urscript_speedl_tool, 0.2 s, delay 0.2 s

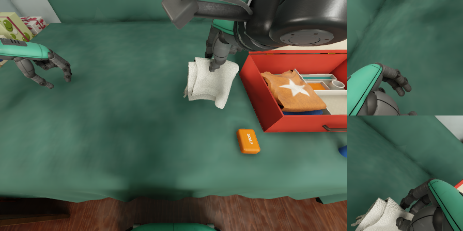R 90 193 273, -1 98 22, 0 -22 98, 4, tips 16 39 123, 23 60 126, 1 56 125, -10 43 56, -22 42 51. L -359 288 323, 0 100 0, -73 0 -69, 34, tips 15 -23 125, 24 -71 125, 7 -72 126, -10 -40 66, -22 -39 59. Base. Head 0 27. Camera 435, 0 83 56, 100 0 0

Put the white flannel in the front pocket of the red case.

speedl(in_tool([-0.163, 0.016, -0.017, 0.20, -0.04, -0.01]), a=5) # right
rq_move(255) # right
set_thumb([0.000, 0.000, 0.000]) # right
set_index([0.000, 0.000, 0.000]) # right
set_middle([0.000, 0.000, 0.000]) # right
set_ring([0.000, 0.000, 0.000]) # right
set_little([0.000, 0.000, 0.000]) # right
speedl(in_tool([0.000, 0.000, 0.000, 0.00, 0.00, 0.00]), a=5) # left
rq_move(166) # left
set_thumb([0.000, 0.000, 0.000]) # left
set_index([0.000, 0.000, 0.000]) # left
set_middle([0.000, 0.000, 0.000]) # left
set_ring([0.000, 0.000, 0.000]) # left
set_little([0.000, 0.000, 0.000]) # left
set_base([0.000, 0.000, 0.00])
set_head([0.00, 0.00])
